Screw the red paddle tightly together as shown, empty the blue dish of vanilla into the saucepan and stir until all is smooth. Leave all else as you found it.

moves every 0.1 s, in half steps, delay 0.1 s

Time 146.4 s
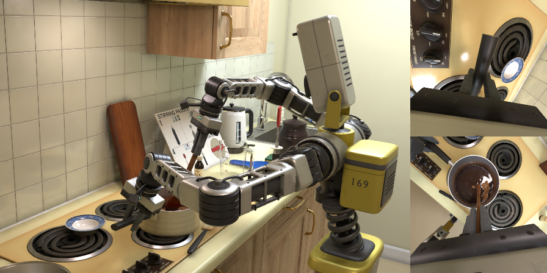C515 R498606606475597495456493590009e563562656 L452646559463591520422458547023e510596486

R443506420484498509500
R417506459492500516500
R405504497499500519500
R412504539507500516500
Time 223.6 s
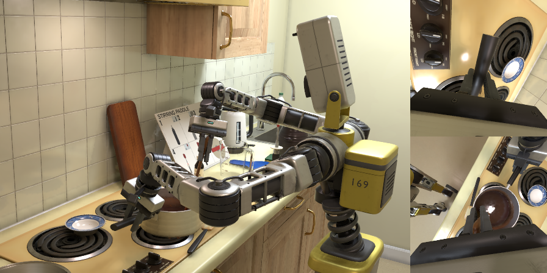C515 R502608597489592463403481482009e560580663 L452646558463591520423458549023e510596486

hold
hold
hold
hold
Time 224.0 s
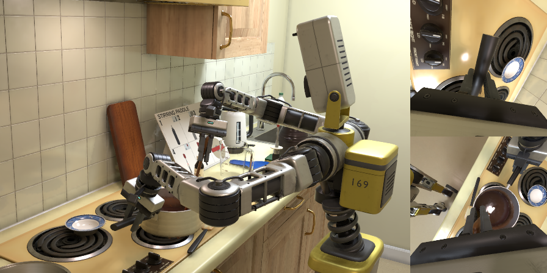C515 R502608597489592463403481482009e560580663 L452646558463591520423458549023e510596486

hold
hold
hold
hold
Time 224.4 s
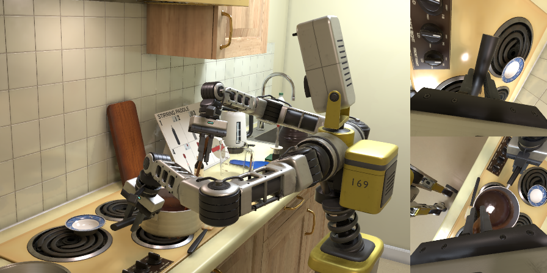C515 R502608597489592463403481482009e560580663 L452646558463591520423458549023e510596486

hold
hold
hold
hold
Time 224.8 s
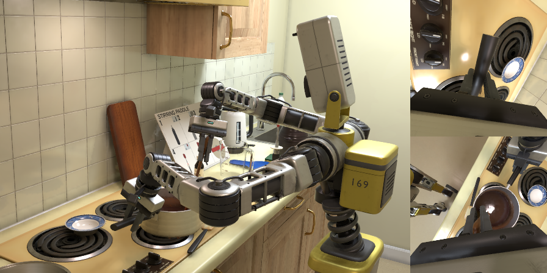C515 R502608597489592463403481482009e560580663 L452646558463591520423458549023e510596486

hold
hold
hold
hold
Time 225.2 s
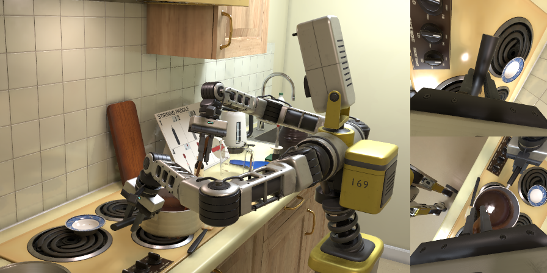C515 R502608597489592463403481482009e560580663 L452646558463591520423458549023e510596486

hold
hold
hold
hold
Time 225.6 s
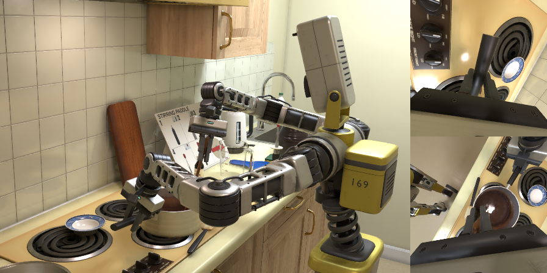C515 R502608597489592463403481482009e560580663 L452646558463591520423458549023e510596486

hold
hold
hold
hold
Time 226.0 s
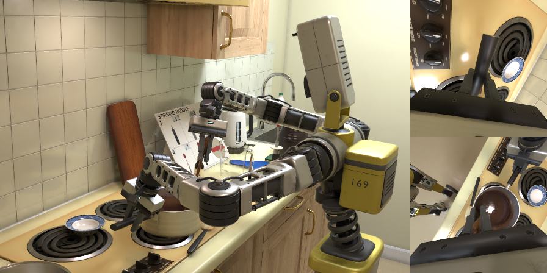C515 R502608597489592463403481482009e560580663 L452646558463591520423458549023e510596486

hold
hold
hold
hold
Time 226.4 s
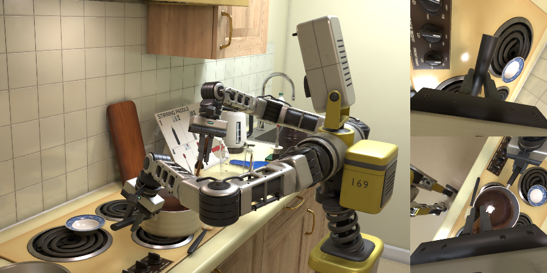C515 R502608597489592463403481482009e560580663 L452646558463591520423458549023e510596486

hold
hold
hold
hold
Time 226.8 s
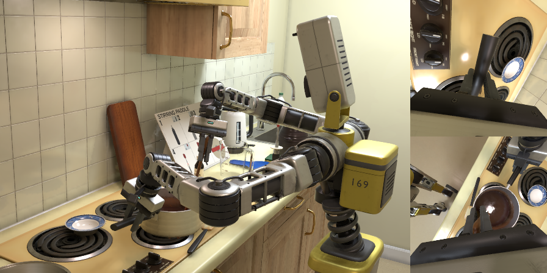C515 R502608597489592463403481482009e560580663 L452646558463591520423458549023e510596486

hold
hold
hold
hold
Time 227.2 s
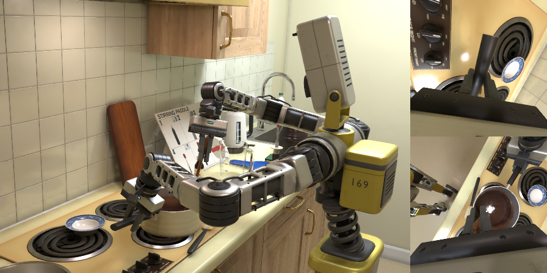C515 R502608597489592463403481482009e560580663 L452646558463591520423458549023e510596486

hold
hold
hold
hold
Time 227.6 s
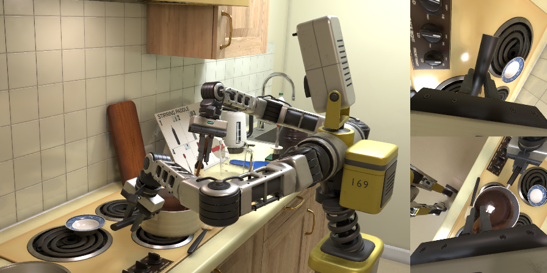C515 R502608597489592463403481482009e560580663 L452646558463591520423458549023e510596486

hold
hold
hold
hold
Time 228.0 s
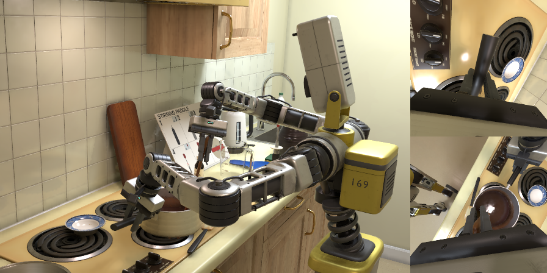C515 R502608597489592463403481482009e560580663 L452646558463591520423458549023e510596486

hold
hold
hold
hold
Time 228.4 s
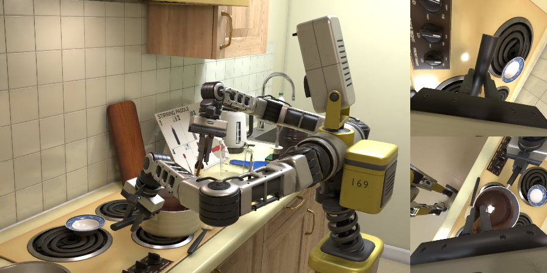C515 R502608597489592463403481482009e560580663 L452646558463591520423458549023e510596486

hold
hold
hold
hold
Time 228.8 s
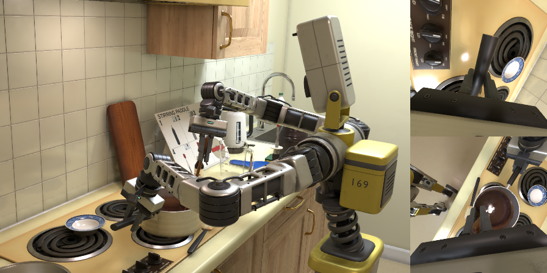C515 R502608597489592463403481482009e560580663 L452646558463591520423458549023e510596486

hold
hold
hold
hold
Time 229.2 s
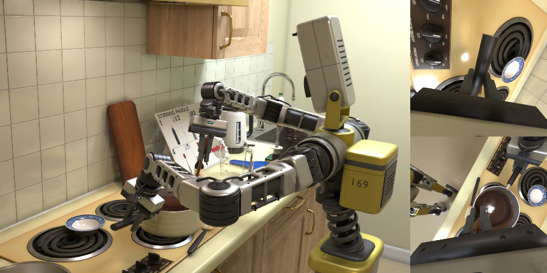C515 R502608597489592463403481482009e560580663 L452646558463591520423458549023e510596486

hold
hold
hold
hold
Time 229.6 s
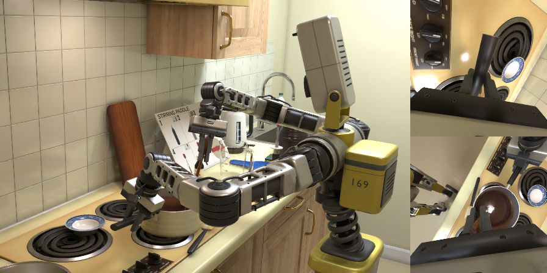C515 R502608597489592463403481482009e560580663 L452646558463591520423458549023e510596486

hold
hold
hold
hold
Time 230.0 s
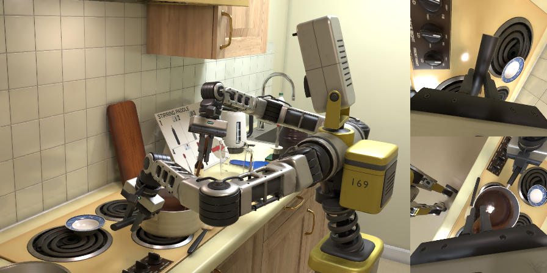C515 R502608597489592463403481482009e560580663 L452646558463591520423458549023e510596486

hold
hold
hold
hold
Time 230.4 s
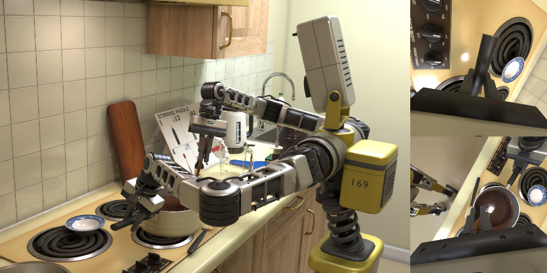C515 R502608597489592463403481482009e560580663 L452646558463591520423458549023e510596486

hold
hold
hold
hold
